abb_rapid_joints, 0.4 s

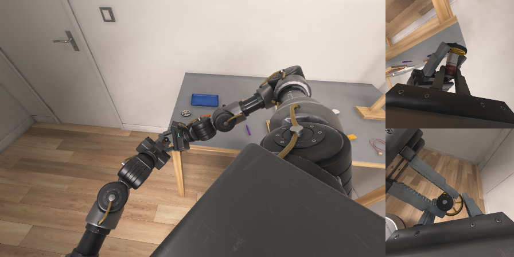R joints 59 72 -101 121 4 -18 -140, 497 -293 116, 67 51 -54, 73 -55 40, 59. L joints 33 -11 -61 86 -18 -39 -2, 473 -292 152, 40 -83 -38, 84 16 52, 23. Torso joints 778. Camera 104 -59 674, 46 -51 -73, -74 -68 0
T_ROB_R: MoveAbsJ [58.6,72.2,-100.5,121.4,4.5,-18.4,-140.4], vmax, fine, tool0;
T_ROB_R: g_MoveTo 58.7;
T_ROB_L: MoveAbsJ [33.3,-10.7,-61.0,85.6,-18.1,-38.9,-2.1], vmax, fine, tool0;
T_ROB_L: g_MoveTo 23.2;
Set_torso [777.6];

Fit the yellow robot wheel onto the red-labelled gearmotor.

T_ROB_R: g_MoveTo 49.0;
T_ROB_L: MoveAbsJ [33.3,-10.7,-60.9,85.4,-18.1,-38.7,-2.1], vmax, fine, tool0;
T_ROB_L: g_MoveTo 33.2;
